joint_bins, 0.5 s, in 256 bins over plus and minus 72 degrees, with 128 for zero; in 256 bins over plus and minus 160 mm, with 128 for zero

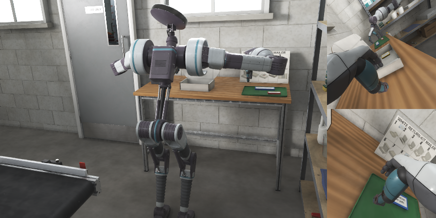R joints 90 70 -63 101 62 -58 33, 775 -444 921, 1 1 -100, 100 2 2, 86, tips 21 5 153, 30 112 155, 6 111 155. L joints 92 49 -56 81 118 -77 -67, 769 225 955, -1 -27 -96, 2 96 -27, 61, tips 21 -17 153, 30 -98 154, 5 -99 154. Torso joints 413. Base. Camera -1723 -639 1519, 88 34 -33, 34 -94 -5

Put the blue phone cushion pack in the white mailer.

128 130 128 106 146 138 99 184 128 128 128 128 128 128 128 128 128 128 128 128 128 128 128 128 131 128 128 128 128 128 128 128 128 128 128 128 128 128
